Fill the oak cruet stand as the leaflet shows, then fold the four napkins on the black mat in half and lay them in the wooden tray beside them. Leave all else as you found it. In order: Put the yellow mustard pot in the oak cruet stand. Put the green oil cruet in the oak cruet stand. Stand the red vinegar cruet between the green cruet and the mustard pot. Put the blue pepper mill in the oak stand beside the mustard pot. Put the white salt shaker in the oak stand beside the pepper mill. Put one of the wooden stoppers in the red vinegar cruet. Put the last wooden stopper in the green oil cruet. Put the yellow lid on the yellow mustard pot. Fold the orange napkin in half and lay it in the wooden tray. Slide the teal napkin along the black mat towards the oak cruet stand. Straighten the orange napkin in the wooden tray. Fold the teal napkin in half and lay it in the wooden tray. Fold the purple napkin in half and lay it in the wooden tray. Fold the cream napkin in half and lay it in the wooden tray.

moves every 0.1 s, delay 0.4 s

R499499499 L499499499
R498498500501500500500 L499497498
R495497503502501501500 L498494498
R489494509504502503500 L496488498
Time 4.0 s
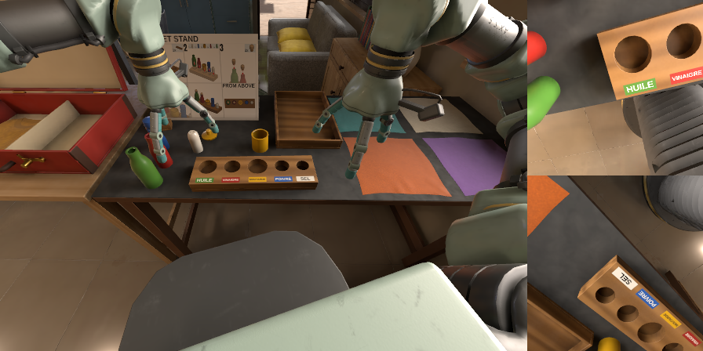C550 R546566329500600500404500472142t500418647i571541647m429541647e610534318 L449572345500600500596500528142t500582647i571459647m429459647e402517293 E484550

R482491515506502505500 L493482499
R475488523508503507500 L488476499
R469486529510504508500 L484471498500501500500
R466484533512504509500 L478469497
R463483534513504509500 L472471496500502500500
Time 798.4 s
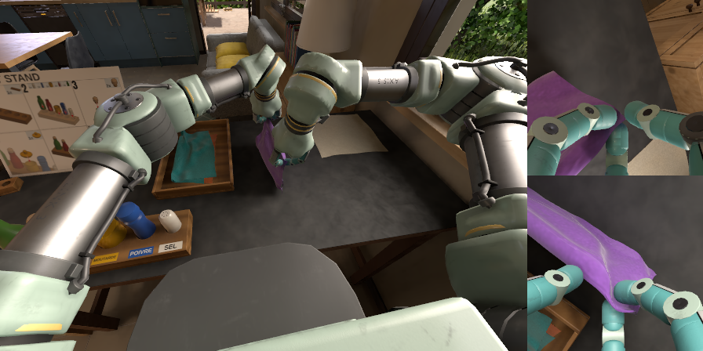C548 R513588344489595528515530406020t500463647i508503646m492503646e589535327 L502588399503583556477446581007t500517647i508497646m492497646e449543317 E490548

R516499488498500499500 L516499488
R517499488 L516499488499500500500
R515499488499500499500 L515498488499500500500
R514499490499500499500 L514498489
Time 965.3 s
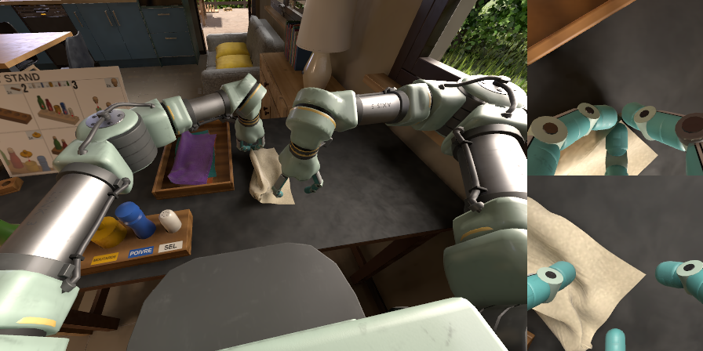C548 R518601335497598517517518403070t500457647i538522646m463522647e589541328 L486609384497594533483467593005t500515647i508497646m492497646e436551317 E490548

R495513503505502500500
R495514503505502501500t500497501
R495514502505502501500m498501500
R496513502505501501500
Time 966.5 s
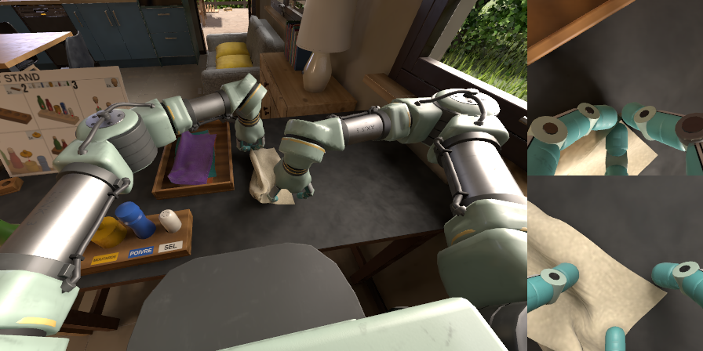C548 R515611338497596527514527405066t500459647i535521647m465521647e586548330 L486609384497594533483467593005t500515647i508497646m492497646e436551317 E490548

R499504499
hold
R500504499
hold
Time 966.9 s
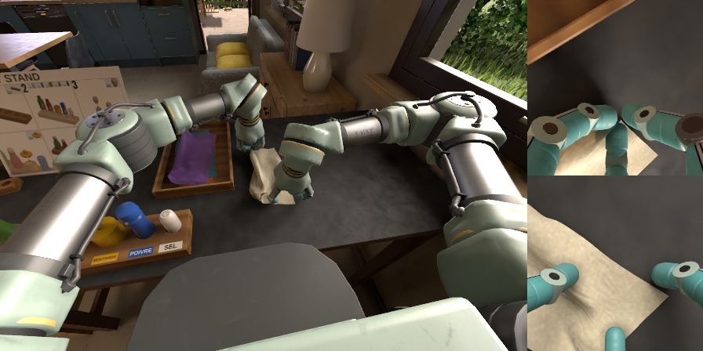C548 R515613338497596527514527405065t500459647i535520647m465520646e586549330 L486609384497594533483467593005t500515647i508497646m492497646e436551317 E490548

R500504500
Ri499501500
hold
Ri499502501m499502502
hold
Rt500509500i493497501m507497501
R501504499t500513499i489495500m510495500
R502505499t500513499i489495500m511495500
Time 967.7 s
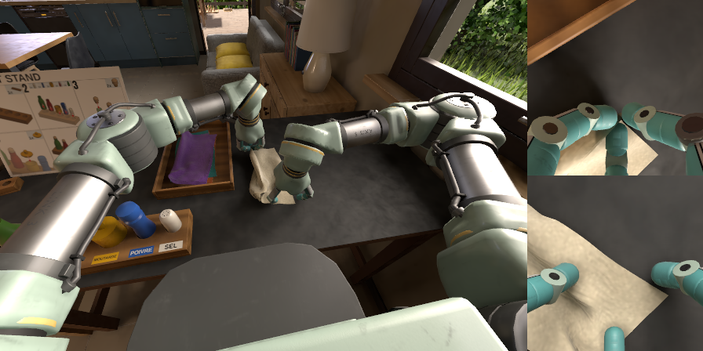C548 R515613338496596527514527405065t500459647i536520646m465520646e586550330 L487609384497594533483467593005t500515647i508497646m492497646e437551317 E490548

R502505499t500506500i488495500m511495500
R501504499t500504500i489495500m505498500
R501504499501500501500t500503500i489495500m504498500
R502504499t500504499i494498499m505498499
R502504499t500513495i482491493m517491492
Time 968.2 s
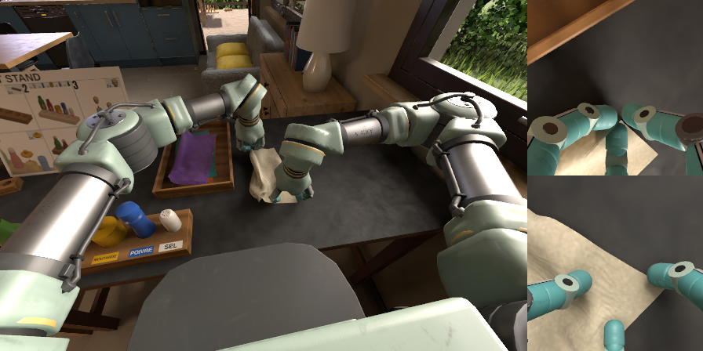C548 R516613338498596526514527405046t500473646i532517647m474514646e586549330 L487609385496594533483467593005t500515647i508497646m492497646e437551317 E490548

R502504499t500523489i469484484m529484483
R502503499t500526486i465482479m531482478
R503499497t500516492i481489489m518490488
R504498497t500481509i513509510m481512511
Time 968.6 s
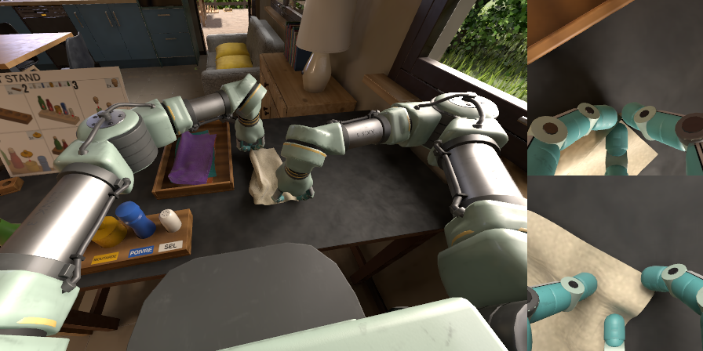C548 R517614337498596527513527405033t500478645i527514646m481511645e587549330 L486609385496594533483467593005t500515647i508497646m492497646e436551317 E490548

R503499497t500478509i516511511m477514512
R502499498t500475508i518512510m474516511
Rt500494501i513508505m485509505
R501502498t500503499i512508504m487508504
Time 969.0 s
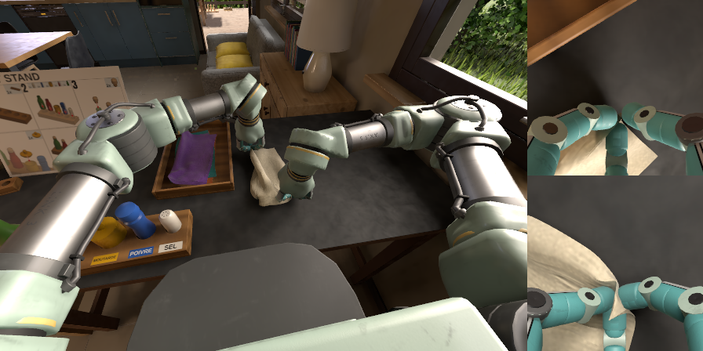C548 R518615336497596527513527405001t500491641i510505640m495502639e589550328 L487609384497594533483467593005t500515647i508497646m492497646e437551317 E490548

hold
Rt500504499i511508504m489508504
Ri512508504m489508504
Rm489508504
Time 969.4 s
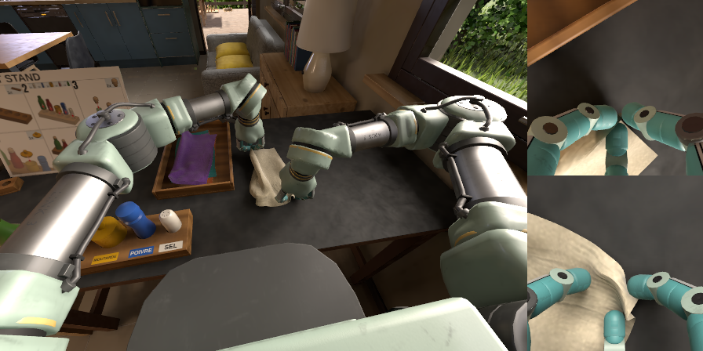C548 R519614337496596528513528405031t500472648i518510646m481510646e590550329 L486609384497594533482467593005t500515647i508497646m492497646e437551317 E490548

Rt500505500i502502503m497503503
R500504497t500512500i493496501m508496501
Rt500505498i494497498m506498498
R500504498t500512494i483491491m518492491
Rt500518490i472487483m527487484
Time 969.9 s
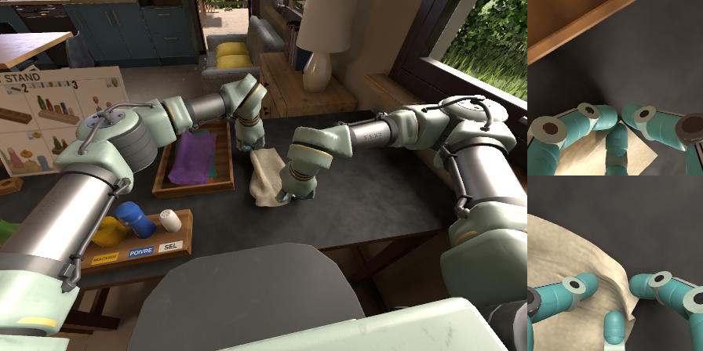C548 R519614337496596528513528405029t500476647i519511646m480511646e590550328 L487609384497594533483467593005t500515647i508497646m492497646e437551317 E490548

Rt500519490i475487484m524487485
Rt500514493i481490488m518491489
R499498497
hold
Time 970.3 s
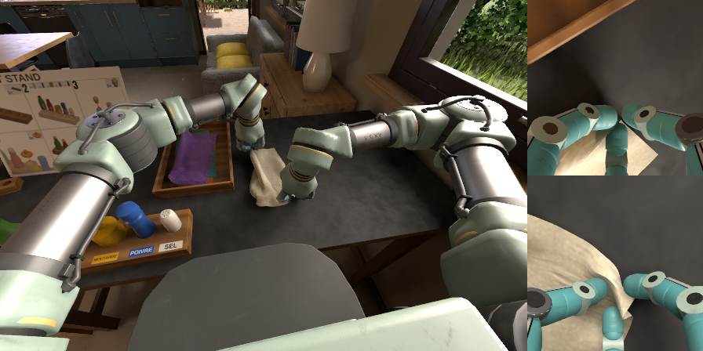C548 R519615337497596527513527405006t500488643i509504642m490505642e590551329 L487609385496594533483467593005t500515647i508497646m492497646e437551317 E490548

R500499497t500514492m518491488
hold
R500499497t500515492
R500498497m518491487
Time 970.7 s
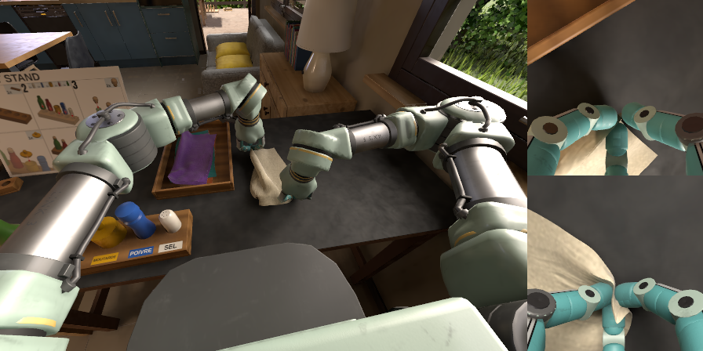C548 R519615336497596527513528405001t500490643i507503642m493503642e590550328 L486609384497594533482467593005t500515647i508497646m492497646e436551317 E490548

R500498497
R500499497t500515491i480490486
Rm519491487
hold
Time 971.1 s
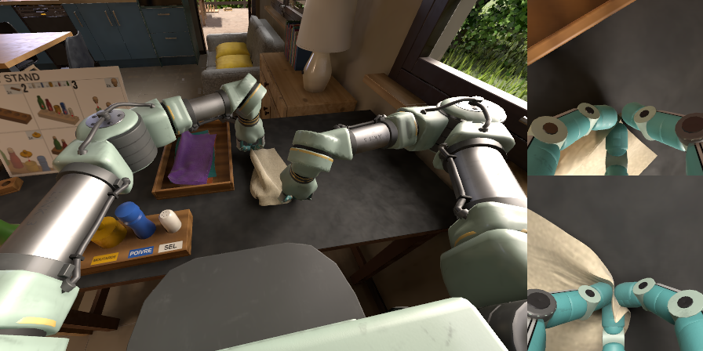C548 R519615336497596527513528405001t500490644i508503643m493502643e590550328 L486609384497594533482467593005t500515647i508497646m492497646e436551317 E490548

hold
Ri496499501m504500501
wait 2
Ri494496499m504498499
Ri494496500m506496498
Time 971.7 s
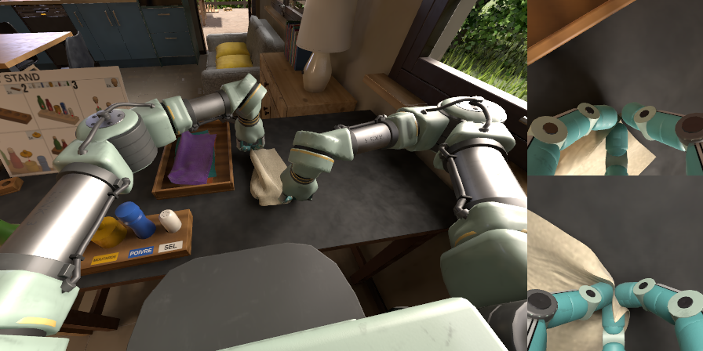C548 R519615335497596527513528405001t500490644i508504643m493503643e590550328 L486609384497594533483467593005t500515647i508497646m492497646e436551317 E490548

Ri495495500m508495497
Rm507497497
Ri493493497m505499497
Ri491492495m504499498
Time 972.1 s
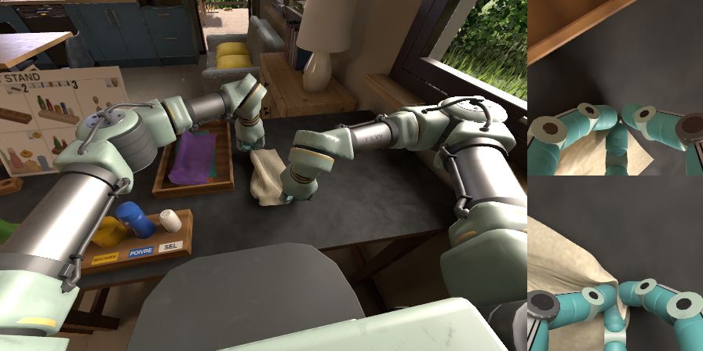C548 R519614335497596527513528405001t500493643i508505646m492504646e590550328 L487609384497594533483467593005t500515647i508497646m492497646e437551317 E490548

Ri490491493
Ri489491492
Ri489490492
Ri490490492
hold
Ri490489492
